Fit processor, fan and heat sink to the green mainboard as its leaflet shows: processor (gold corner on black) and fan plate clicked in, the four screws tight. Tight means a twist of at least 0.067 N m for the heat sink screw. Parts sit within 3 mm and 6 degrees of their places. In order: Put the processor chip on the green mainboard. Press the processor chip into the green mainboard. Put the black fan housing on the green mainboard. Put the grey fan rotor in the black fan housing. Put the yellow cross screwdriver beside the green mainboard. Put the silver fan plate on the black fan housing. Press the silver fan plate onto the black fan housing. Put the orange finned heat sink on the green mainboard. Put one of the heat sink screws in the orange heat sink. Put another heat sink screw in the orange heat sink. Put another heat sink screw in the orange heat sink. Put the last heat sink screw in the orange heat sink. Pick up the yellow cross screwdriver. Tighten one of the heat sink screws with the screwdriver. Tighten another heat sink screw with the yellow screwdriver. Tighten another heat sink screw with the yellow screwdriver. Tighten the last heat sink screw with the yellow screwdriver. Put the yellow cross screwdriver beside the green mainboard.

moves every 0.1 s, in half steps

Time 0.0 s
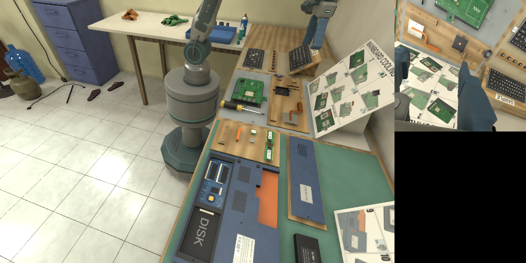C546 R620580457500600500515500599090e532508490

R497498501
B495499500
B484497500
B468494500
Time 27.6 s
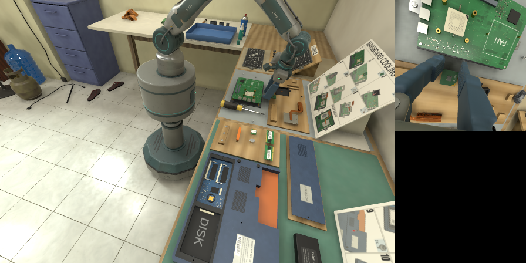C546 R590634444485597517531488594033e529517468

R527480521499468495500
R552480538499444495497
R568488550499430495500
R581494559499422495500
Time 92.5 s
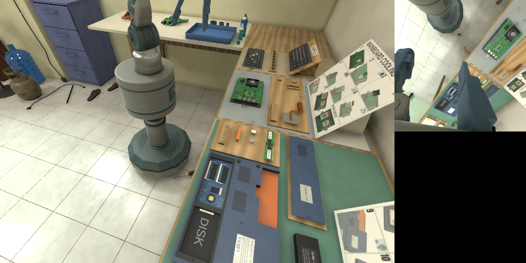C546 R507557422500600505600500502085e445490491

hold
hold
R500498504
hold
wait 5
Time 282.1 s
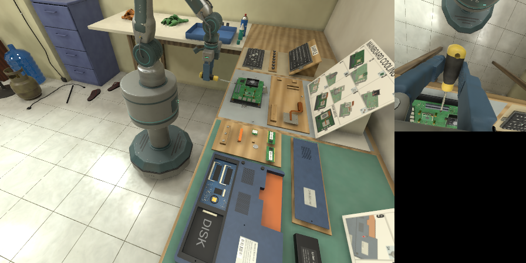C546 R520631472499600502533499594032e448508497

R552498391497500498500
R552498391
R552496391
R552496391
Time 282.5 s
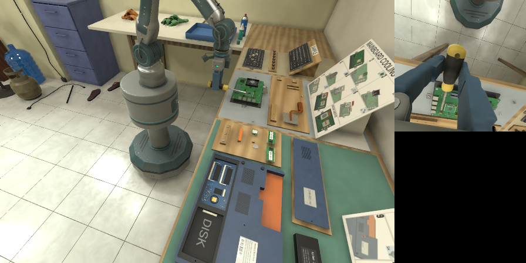C546 R530631451499600502533499594032e461511488

R554498392497500498500
R552500396
R546502404
R539506421497500498500
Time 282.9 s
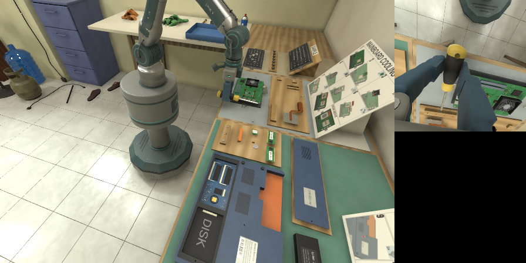C546 R540631430500600501533499594032e472516477

R526516450
R513524478
R503518495
hold
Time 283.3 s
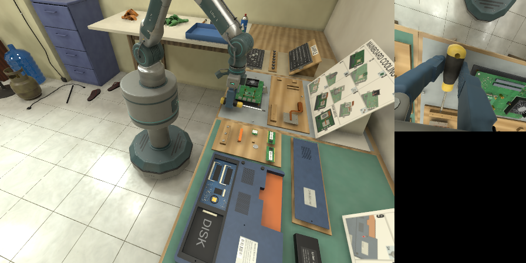C546 R543635425500600500533500594032e477520472

R499496502
hold
hold
hold
hold
R498496503
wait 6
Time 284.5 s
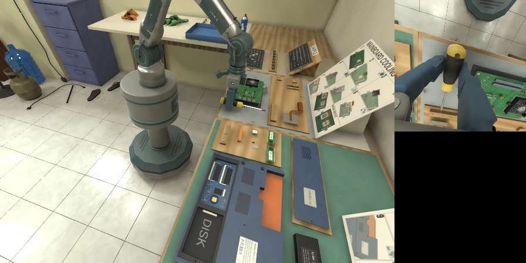C546 R543635426501600500533500594032e477520472

R500504504
R501512505
R501516505
R502512504
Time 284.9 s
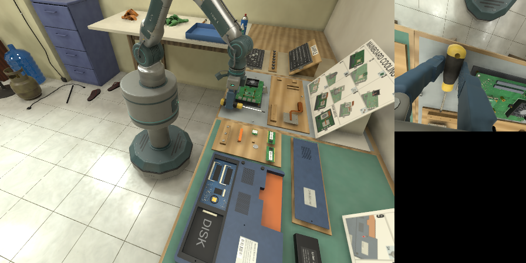C546 R543638426500600500533500594032e478520472

R501508503
R499506502
hold
hold
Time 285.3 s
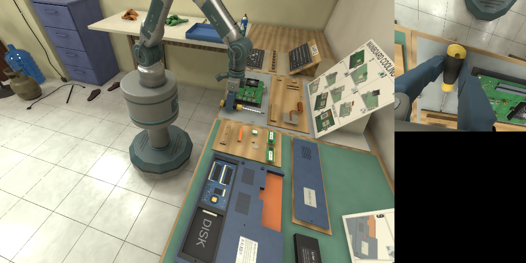C546 R544639426501600500533500594032e479521471

hold
R499496502500498500512
hold
hold
R498498503
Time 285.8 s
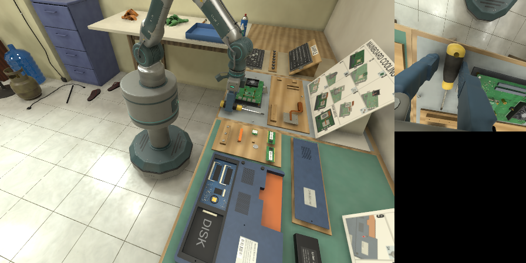C546 R544639426500600500532499595044e479521471

hold
hold
hold
R500490504
R500482507
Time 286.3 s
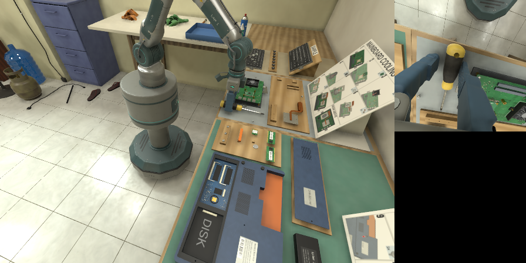C546 R544639426500600500533499595044e479521471

R500464507
R500454504
R499454502
R498466503
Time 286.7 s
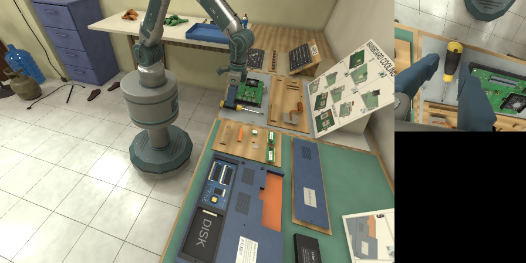C546 R544631427501600500533500595044e476519473

R499480502
hold
R499496502
hold
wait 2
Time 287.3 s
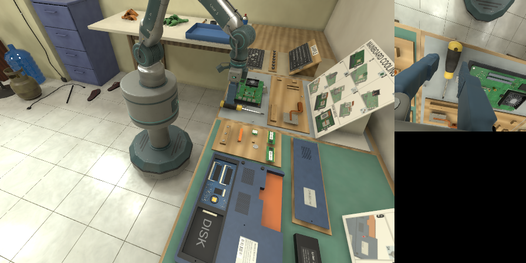C546 R544629427500600500533499595044e475518474

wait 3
R499500502e505496496
Re509488494
Re512480491
Re515476490
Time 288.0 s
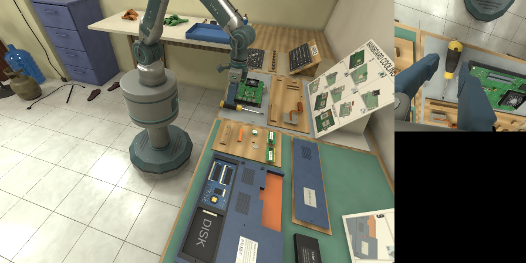C546 R544629427500600500533499595044e476516473

Re516474489
Re519472488
Re519470488
Re519472488
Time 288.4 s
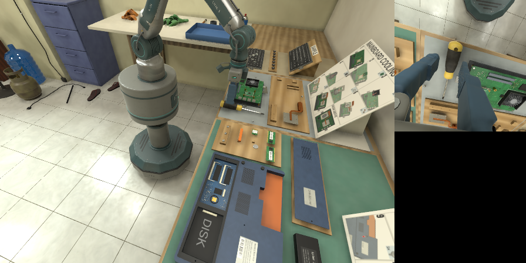C546 R544629427500600500533499595044e480510471

Re516476489
R498496503e512480491
Re511484493
hold
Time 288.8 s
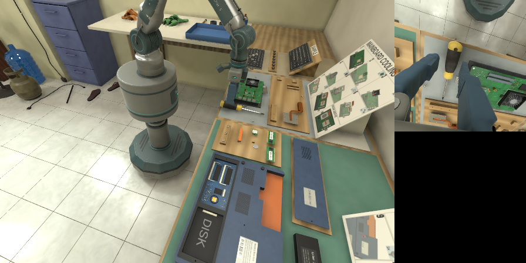C546 R544629427500600500533499595044e482506469

hold
hold
hold
hold
hold
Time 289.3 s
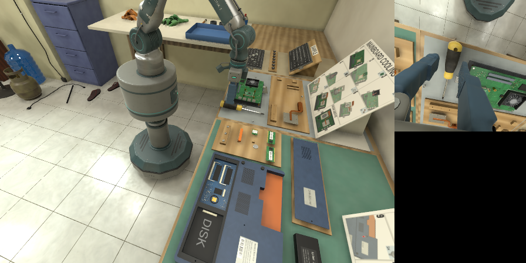C546 R544629427500600500533499595044e482505469

B503500500
B513500500
B529500500
B544500500
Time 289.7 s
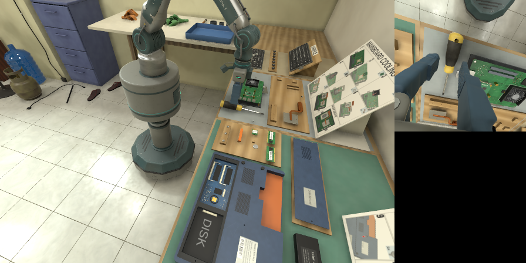C546 R551629426501600500533499595044e487506468

B551500500
B549500500
R495494501 B539500500
B522500500
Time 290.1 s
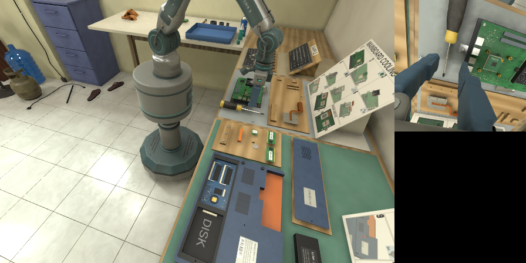C546 R569630423500600500533500595044e505505465

hold
hold
hold
hold
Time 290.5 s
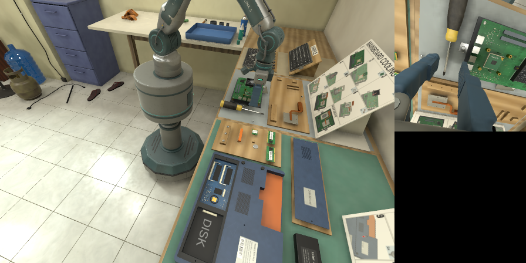C546 R569629423501600500533499595044e507505465

hold
hold
R507490516499500497500
R520484533501498494530
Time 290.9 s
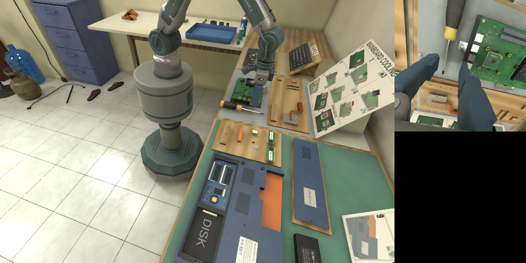C546 R570628424502600500533499595044e507505465

R536484559502496489500
R549492577502494485500
R557496591502494480500
R561496593502494480500
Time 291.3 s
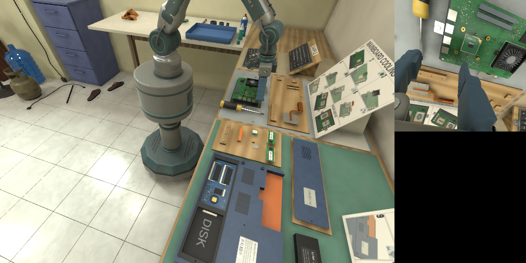C546 R580627439512599502529495596074e507503472

R559496592504494481500
R559498592504494481500
R557498591505496480500
R557500588505496480500
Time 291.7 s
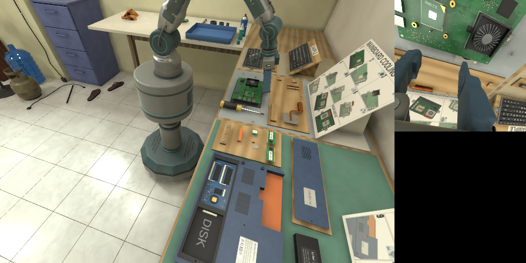C546 R592627457524597504525490596074e509502478

R549506577505496484500
R538512561504496486500
R523520535
R508524514
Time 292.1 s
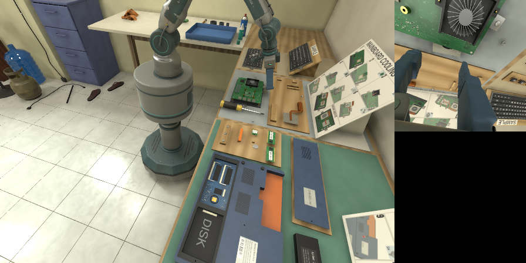C546 R599631467530595507522486597074e512504482

R499518502
hold
hold
hold
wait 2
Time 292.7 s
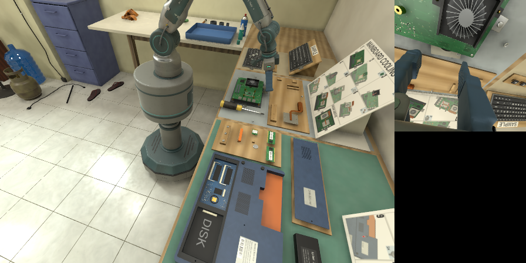C546 R599632467531595507522486597074e513504481

hold
R498498499
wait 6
R496508502500500496496
R492518505500502493500
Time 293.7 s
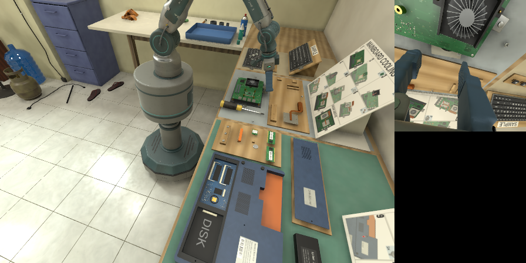C546 R599633467532595507521486597074e514505481

R491522504
R493516503500500496500
R498512499
R497508498
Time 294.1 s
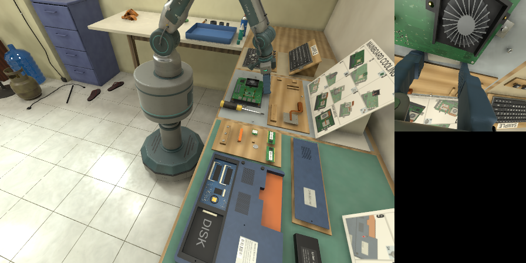C546 R598637468535594507521485596070e515505481

hold
R497498501
hold
hold
R500498500500500500489
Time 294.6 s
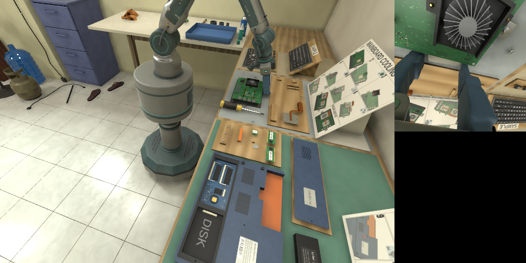C546 R598638467535594507521485596070e515506480

hold
hold
R497498501
hold
hold
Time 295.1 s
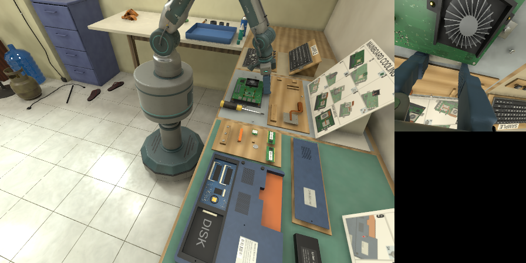C546 R598638467535594507521485597063e515506480

R496498502500500500494
hold
hold
hold
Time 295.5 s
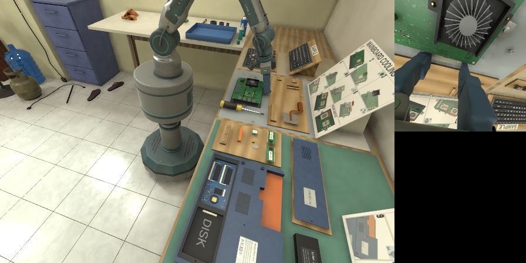C546 R598637467535594506521486597059e515505481

R497504501504502500500
hold
R497502501
R497496501
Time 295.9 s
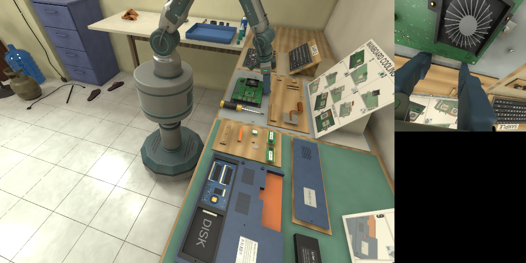C546 R598637467534594506521486597059e515505481

R498488503503502499516
R498480503
R500476504
R499482502
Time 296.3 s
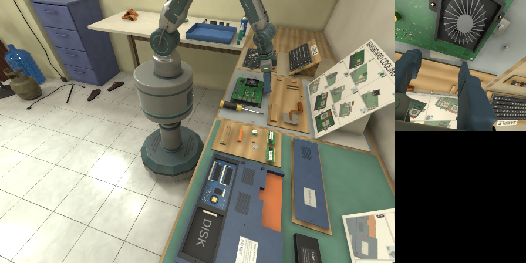C546 R598634468535594507522485596075e513504481

R499492502
hold
hold
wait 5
R502508501499502497496
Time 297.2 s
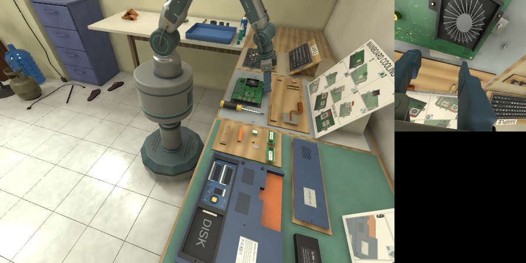C546 R598634468535593507522485596075e513504481

R502516501499504495500
R502520501498504496500
R500516500
R498510499
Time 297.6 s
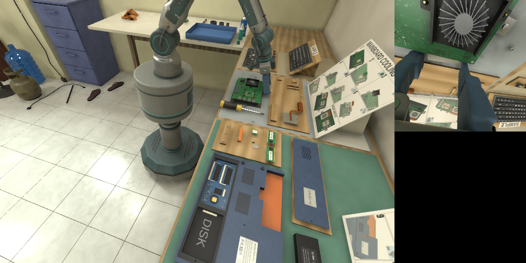C546 R599638468537593505524485596071e515505481

R498506496
hold
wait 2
R497498501500500500490
hold
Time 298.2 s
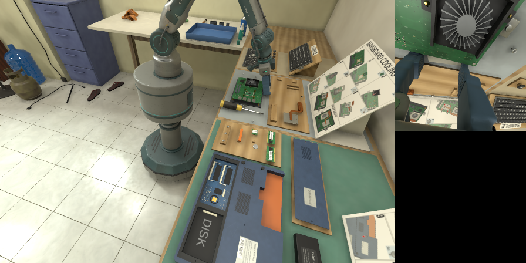C546 R598638467537593505524485596071e515506481

hold
hold
R501498503501500498493
hold
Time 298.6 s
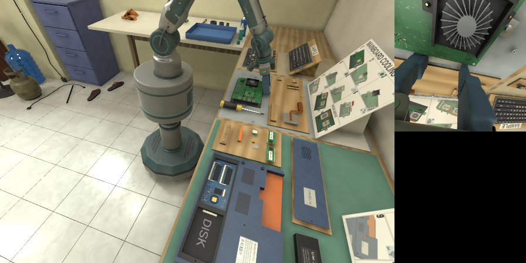C546 R598638467537593505524485596064e515506481

hold
hold
R499496502499500497500
R500494500499500495500
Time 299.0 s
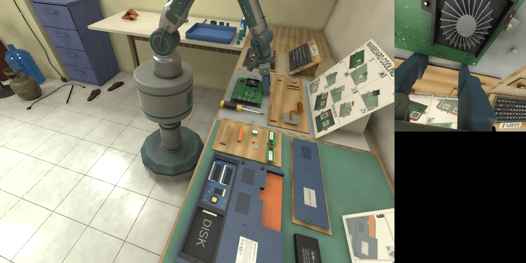C546 R598638467538592505524485596064e515506481

R500490500498500492500
R501490498497500493500
R505490499497500493500
R514492497
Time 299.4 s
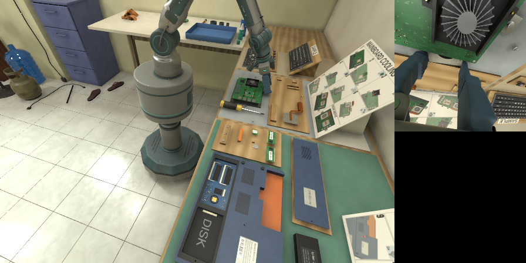C546 R600637467542591503523486596064e514505481

R520492494499500497500
R527494491
R533496487
R539494486
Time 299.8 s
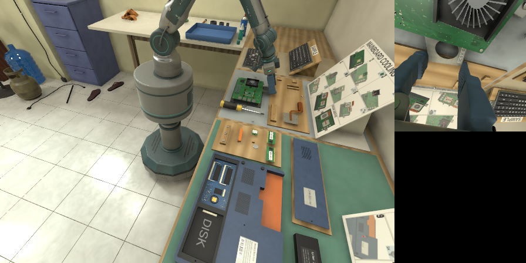C546 R606636465542590503523486596064e516506481

R536488487
R531478488
R518470494
R508468498
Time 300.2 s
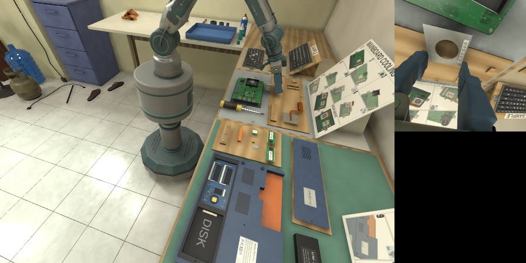C546 R611632463543590503523486596064e518508480

R502476501
hold
hold
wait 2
R497496501
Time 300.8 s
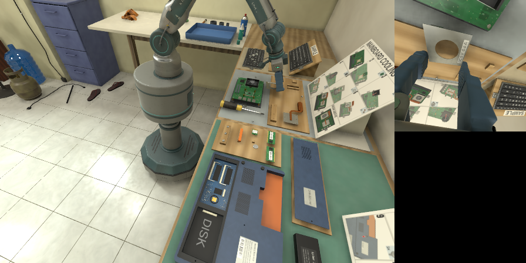C546 R611630463543590503523486596064e517507480

hold
hold
hold
R484488507496484502500
R468478514492464505500
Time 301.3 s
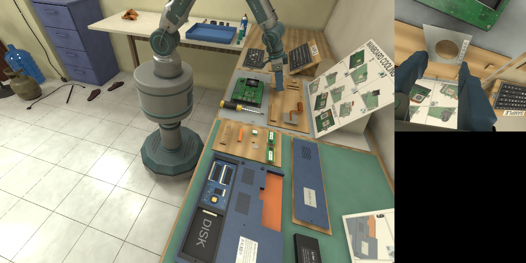C546 R611630463542591504520487597064e516506480

R441476525490442508500
R420482531491428511500
R403488540493418512500
R397488543497416512500
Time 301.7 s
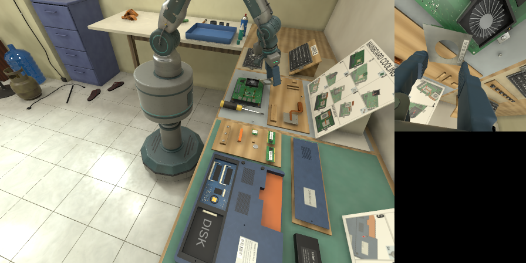C546 R597626469533593515475493597064e508502481

R397490543501414510500
R403492540506414506500
R415496535511414502500
R433502530513420498500
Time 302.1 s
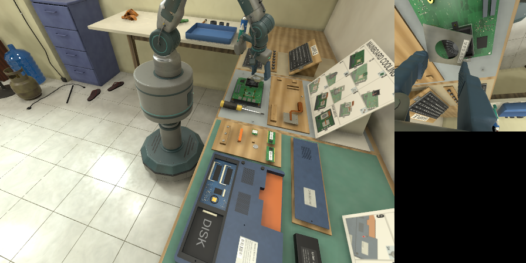C546 R578624477516593532426490566064e503499481

R457512521514434499500
R478520510513450498500
R491516504509472501500
hold
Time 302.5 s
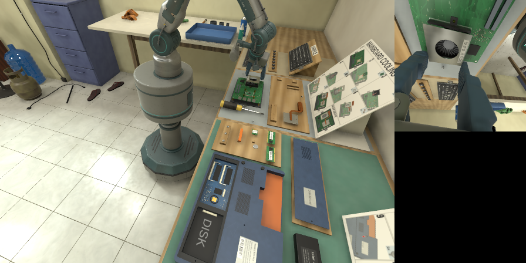C546 R573628479503590544407487534064e508502477

R496498502
hold
hold
hold
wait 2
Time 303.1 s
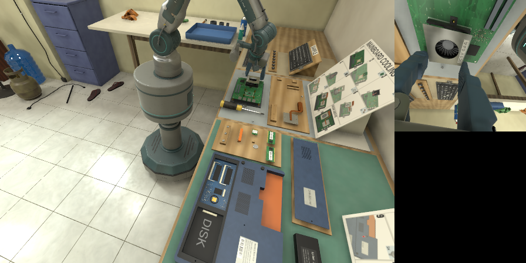C546 R572628479503590544407487534064e508502477

R498504499501500498500
R498508499503498499500
R498510499
R499508502
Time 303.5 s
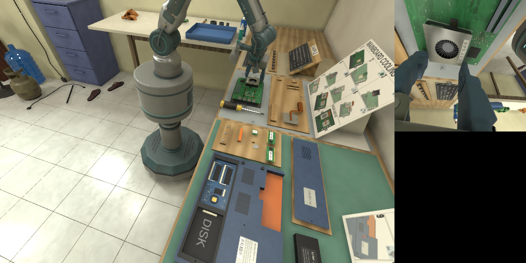C546 R572630479503589545407486533064e510503476

R499506502
R499506502
hold
hold
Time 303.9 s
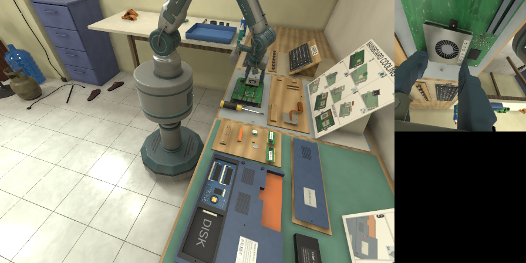C546 R572631479503589545407486533064e511504476

hold
R500498500500500500510
R499498502500500500506
hold
hold
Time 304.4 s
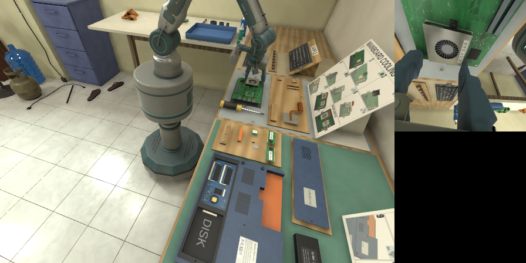C546 R572631479502589545407486533070e511504476

hold
hold
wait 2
R497490501
R497480501
